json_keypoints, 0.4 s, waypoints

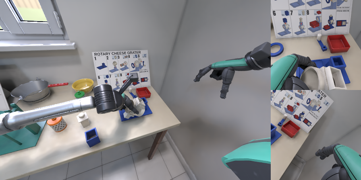R 343 -435 260, 0 0 -100, 100 0 0, 96, tips 15 -12 123, 23 106 124, 6 106 125, -10 40 66, -22 39 60. L 435 -139 125, -10 -60 -80, -97 -12 21, 59, tips 15 -11 125, 23 -86 126, 5 -85 125, -10 -42 56, -22 -42 51. Base. Camera 158 -31 471, 72 -30 -62, -34 -94 6
{"right": {"points": [342.7, -435.4, 380.3, 284.7, -435.3, 260.3, 400.7, -435.3, 260.3], "thumb": [15.0, -12.3, 123.0], "index": [23.2, 105.5, 124.3], "middle": [6.1, 106.3, 125.3], "ring": [-9.8, 40.2, 66.4], "little": [-21.5, 38.6, 59.9]}, "left": {"points": [446.8, -67.1, 220.2, 396.0, -143.3, 133.2, 473.1, -134.2, 116.4], "thumb": [14.8, -10.9, 124.7], "index": [23.5, -86.1, 125.5], "middle": [5.1, -84.6, 125.3], "ring": [-10.3, -42.4, 55.6], "little": [-22.0, -41.9, 50.6]}, "base": [0.0, 0.0, 0.000]}

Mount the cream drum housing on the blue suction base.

{"right": {"points": [342.6, -435.4, 380.3, 284.6, -435.4, 260.3, 400.6, -435.4, 260.3], "thumb": [14.9, -12.0, 123.1], "index": [23.1, 105.6, 124.3], "middle": [5.9, 106.3, 125.3], "ring": [-9.8, 40.3, 66.2], "little": [-21.3, 38.6, 59.9]}, "left": {"points": [493.7, -86.1, 218.5, 449.5, -192.8, 172.5, 512.0, -191.5, 155.2], "thumb": [19.5, -62.8, 106.4], "index": [21.1, -57.4, 120.7], "middle": [5.4, -57.0, 117.3], "ring": [-10.5, -42.6, 55.5], "little": [-21.3, -41.1, 51.0]}}
